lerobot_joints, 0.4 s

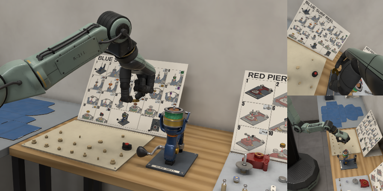R joints -18 14 104 13 -82 -19, 601 238 179, 3 2 -100, 77 64 3, 12, tips 22 34 129, 23 77 131, 8 54 78, -13 50 69. Torso joints 730. Base. Camera 360 -660 440, 28 93 -25, 96 -28 5
{"j1.pos": -17.9, "j2.pos": 14.4, "j3.pos": 104.4, "j4.pos": 13.4, "j5.pos": -82.2, "j6.pos": -19.1, "grip.pos": 10, "thumb_x.pos": 22.0, "thumb_y.pos": 34.2, "thumb_z.pos": 129.0, "index_x.pos": 23.3, "index_y.pos": 76.8, "index_z.pos": 130.8, "middle_x.pos": 8.1, "middle_y.pos": 53.6, "middle_z.pos": 77.7, "ring_x.pos": -13.3, "ring_y.pos": 50.2, "ring_z.pos": 69.4, "t1.pos": 730.0, "forward.pos": 0.0, "left.pos": 0.0, "turn_left.pos": 0.0}

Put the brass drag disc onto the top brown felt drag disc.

{"j1.pos": -8.4, "j2.pos": 24.6, "j3.pos": 94.7, "j4.pos": 22.7, "j5.pos": -87.6, "j6.pos": -32.5, "grip.pos": 0, "thumb_x.pos": 22.1, "thumb_y.pos": 38.9, "thumb_z.pos": 127.2, "index_x.pos": 23.8, "index_y.pos": 71.6, "index_z.pos": 128.8, "middle_x.pos": 8.1, "middle_y.pos": 53.1, "middle_z.pos": 78.2, "ring_x.pos": -13.3, "ring_y.pos": 50.2, "ring_z.pos": 69.4, "t1.pos": 730.0, "forward.pos": 0.1, "left.pos": 0.0, "turn_left.pos": 0.0}
